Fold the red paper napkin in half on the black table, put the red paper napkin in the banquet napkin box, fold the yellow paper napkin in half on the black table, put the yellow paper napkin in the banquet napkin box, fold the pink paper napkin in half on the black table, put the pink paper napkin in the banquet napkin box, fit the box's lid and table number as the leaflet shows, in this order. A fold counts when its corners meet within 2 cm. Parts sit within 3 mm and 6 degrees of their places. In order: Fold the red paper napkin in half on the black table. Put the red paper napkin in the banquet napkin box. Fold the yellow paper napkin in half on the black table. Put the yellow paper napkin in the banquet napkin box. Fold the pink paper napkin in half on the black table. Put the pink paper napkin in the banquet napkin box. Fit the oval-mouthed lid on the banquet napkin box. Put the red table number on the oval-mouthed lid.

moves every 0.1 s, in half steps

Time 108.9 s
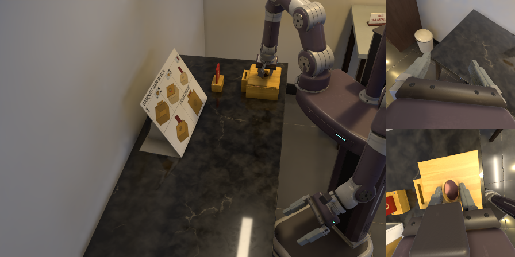C542 R574786656506590544598504478044e576665619 L559765423419555483476495597094e625671457

R502504498496500498500
R500508500495500495500
R500508500495500495500
R500506500
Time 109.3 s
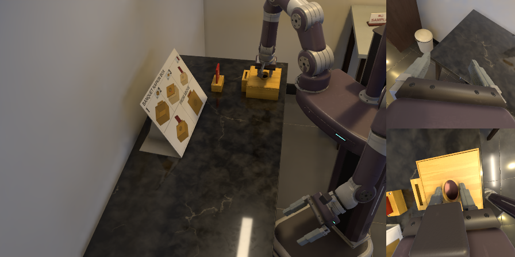C542 R574788656509591540598501478044e575667621 L559765423419555483476495597094e625671457

R500504500
R502504498
R502506498
hold
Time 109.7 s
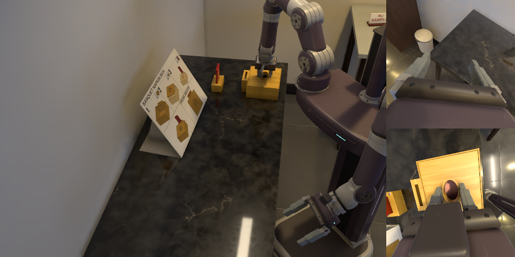C542 R574788656509591541598501478044e574667621 L559765422419555483476495597094e625671457

R500498500
hold
R502498500
hold
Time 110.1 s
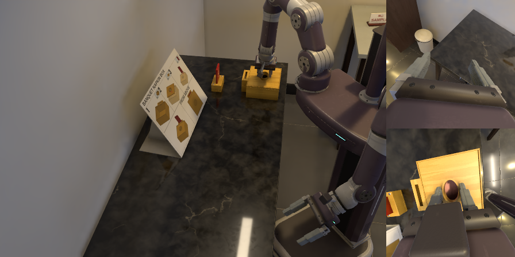C542 R574788656508591540598501478044e574667621 L559765423419556483476495597094e625671457

R502498498
hold
R500500498500500500520
hold
hold
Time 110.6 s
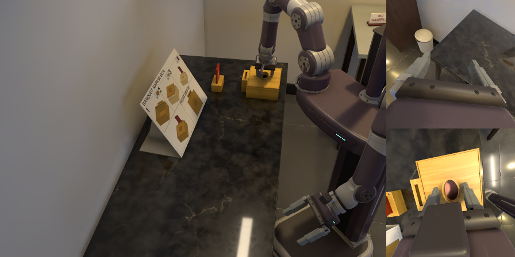C542 R574788656509591540598501478064e574667621 L559765423419555483476495597094e625671457

hold
R502490498
R502468498
R492448499500500500469
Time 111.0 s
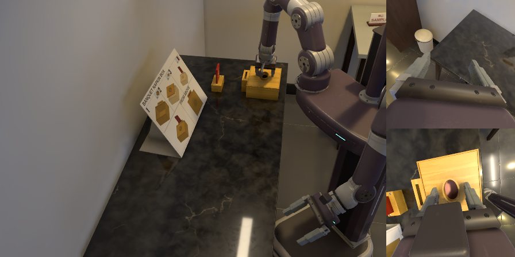C542 R574786656509591540598500478064e575665620 L559765423419555483476495597094e625671457

R465438504
R438440508
R414456511
R398472513500500498500
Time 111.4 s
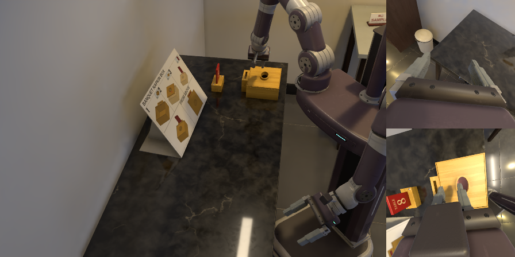C542 R563774658509591541598501478033e570656615 L559765422419555483476495597094e625671457

R391480515
R391482515
R392484513
R394486511500500502500
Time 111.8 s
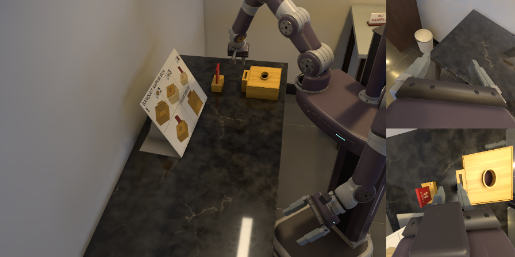C542 R540771662510591541598499478033e559659612 L559765423419556483476495597094e625671457

R396488511
R404490512
R424492509
R451494506500500502500
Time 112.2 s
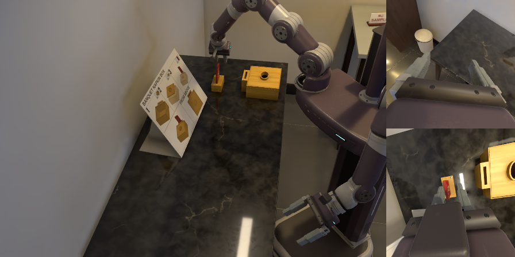C542 R520769665510591541597499478033e550666610 L559765423419556483476495597094e625671457

R479494503
R496496501
hold
hold
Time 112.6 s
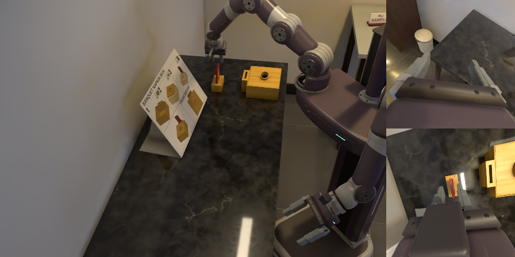C542 R517769665510591541597500477033e549667610 L559765422419556483476495597094e625671457

hold
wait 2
R504496499
R504494501
hold
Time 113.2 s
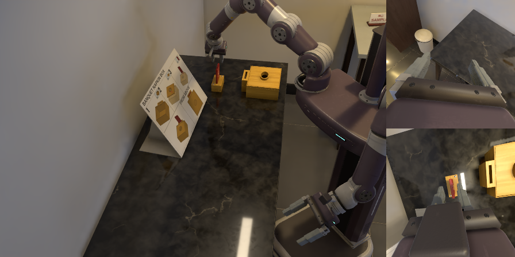C542 R517769666509591541597500478033e549667610 L559765423419556483476495597094e625671457

hold
hold
R502514496500498500496
R501530494
R501540494500498500500
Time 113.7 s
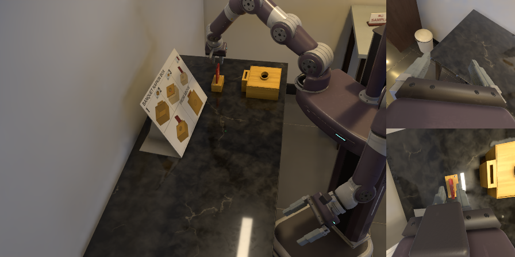C542 R517772665509591541598500478029e549669611 L559765422419556483476495597094e625671457

R501542496
R502538498
R504530499
R504514499
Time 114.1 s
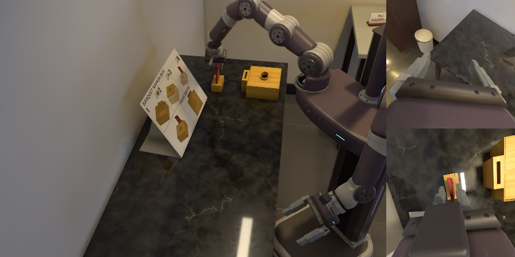C542 R517780665509591541598500479029e546674613 L559765423419556483476495597094e625671457

R502504498
hold
R502498498500500500472
hold
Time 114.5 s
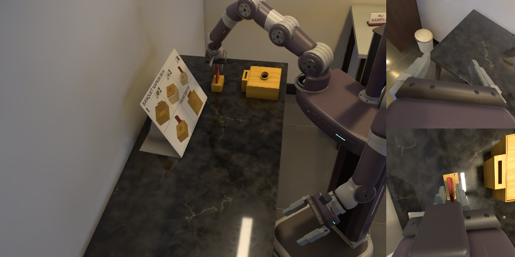C542 R517781665509591541598500479012e546675613 L559765422419556483476495597094e625671457

hold
hold
R502494500
R502478500
R502462498
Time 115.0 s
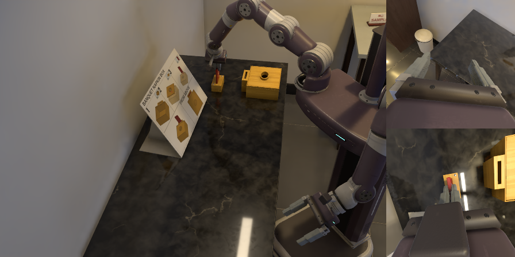C542 R517780665509591541598499479007e546674612 L559765423419556483476495597094e625671457

R502452498
R502446498
R502432498
R508420497500500500500
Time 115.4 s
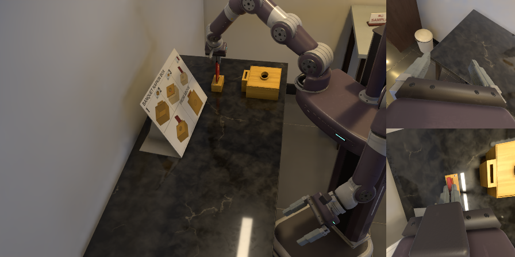C542 R517768665509591541598500479007e550666610 L559765422419556483476495597094e625671457

R535424496502500500500
R565438494506502503500
R590464491507502505500
R602486489507502505500
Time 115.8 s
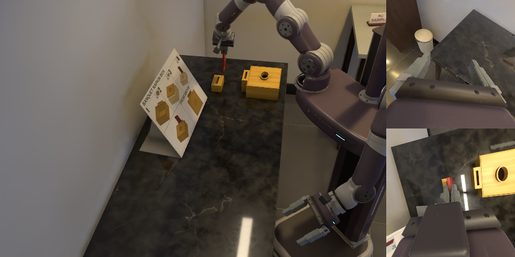C542 R528756664507589544598503479007e559654606 L559765422419556483476495597094e625671457

R600500488508502503500
R590506489508502503500
R572516491
R554524491
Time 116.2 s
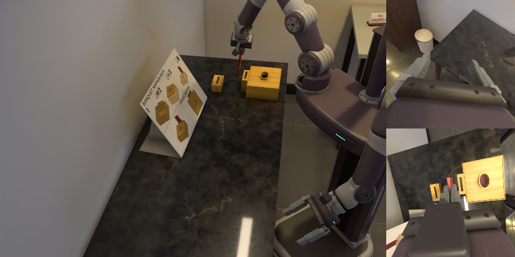C542 R546758661504587548597507479007e568648605 L559765422419555483476495597094e625671457

R541526493
R533524494
R521514495
R508504497
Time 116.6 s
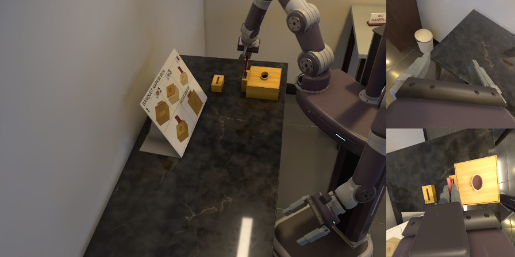C542 R552763660505588548597507478007e569650607 L559765423419556483476495597094e625671457

hold
hold
hold
R502498498
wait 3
R502500500
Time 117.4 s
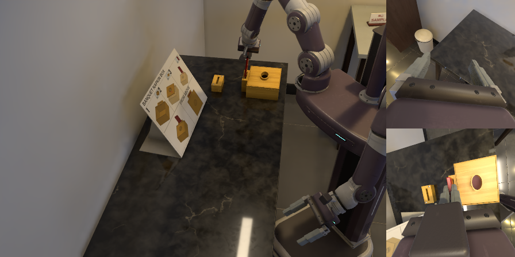C542 R553763660505588548597506478007e569650607 L559765423419555483476495597094e625671457

R502506500500502500500
R502508500
R500508500
R502508500
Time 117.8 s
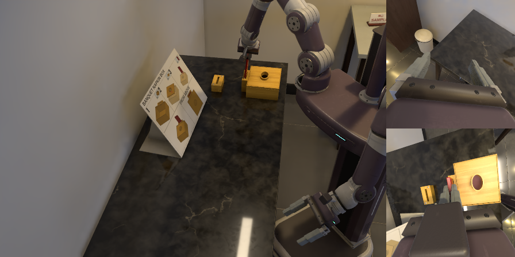C542 R553765660506588548597506477007e569651608 L559765423419556483476495597094e625671457

R504506499
R506502497
R505500495
R501500496498500500500
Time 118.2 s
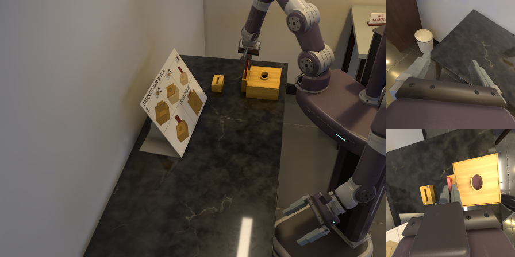C542 R553766659505588548597506477007e568652609 L559765423419556483476495597094e625671457

R498502498494502497500
R498504502493502495500
R497506506493500495500
R498508504494498497500
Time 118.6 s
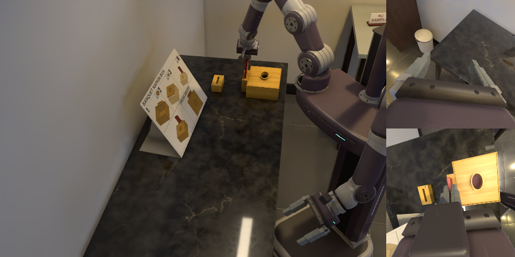C542 R552767660508590543597502477007e567653610 L559765423419556483476495597094e625671457

R500508502496500498500
R500508502498500498500
R500510502498500498500
R500510502498500500500
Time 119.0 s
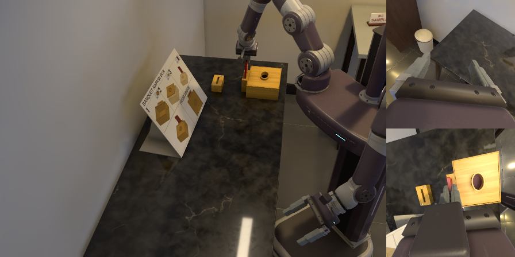C542 R552770661510590542597500477007e566655612 L559765423419556483476495597094e625671457

R500510500498500500500
R502510500
R502510500
R502508500498500500500
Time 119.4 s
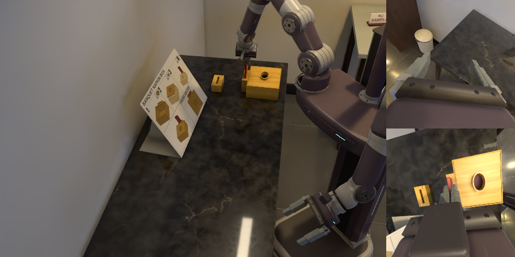C542 R552772661510591541597500477007e565657614 L559765423419556483476495597094e625671457

R500508498
R500508498500500500500
R502512498
R500498500
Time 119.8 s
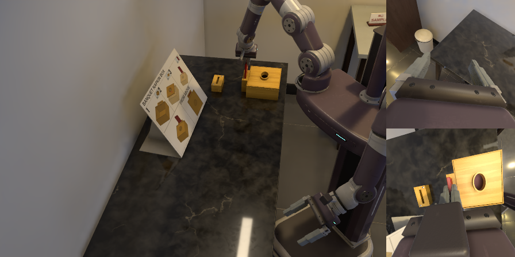C542 R552773661510591541597500477007e564658614 L559765422419555483476495597094e625671457

R500498498
hold
hold
hold
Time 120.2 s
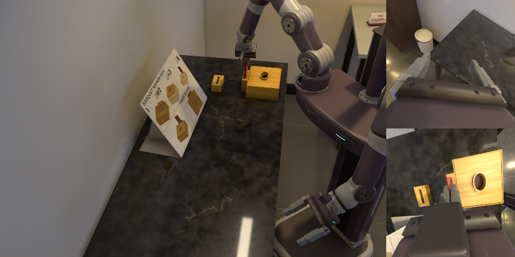C542 R552772661510591541597499477007e564657614 L559765423419556483476495597094e625671457

hold
R502498498500500500522
hold
hold
